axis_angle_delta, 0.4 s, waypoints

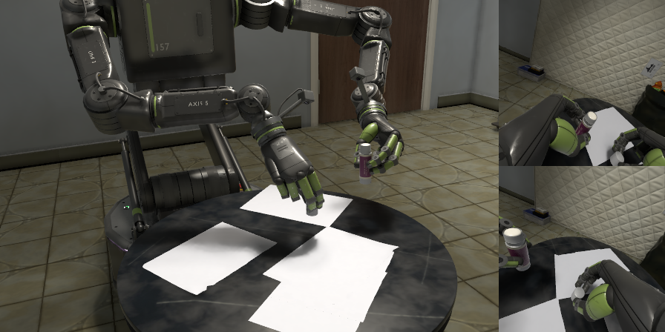R 534 148 469, 2 30 -95, 100 -3 1, 16, tips 15 32 124, 24 64 125, 6 63 125, -10 40 59, -21 40 53. L 528 273 525, 41 -76 -50, -89 -45 -5, 15, tips 13 -31 123, 22 -61 125, 5 -63 125, -10 -43 56, -22 -42 51. Camera 1306 -210 869, -89 28 -35, 31 95 -5

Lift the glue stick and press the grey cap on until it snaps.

right position: -0.1 0.1 9.0; rotation: -0.53 -0.34 0.77 19.9; gripper: 0.1; thumb: 0.2 1.4 -0.4; index: -0.2 -0.8 -0.2; middle: 0.0 -0.8 -0.3; ring: -0.1 0.2 -0.2; little: 0.0 0.1 -0.2
left position: 0.0 -0.5 0.0; rotation: -0.03 0.07 -1.00 0.5; gripper: 0.1; thumb: 0.2 -3.2 -1.4; index: -0.1 1.7 -0.6; middle: 0.0 1.7 -0.8; ring: 0.0 0.0 0.0; little: 0.0 0.0 0.0
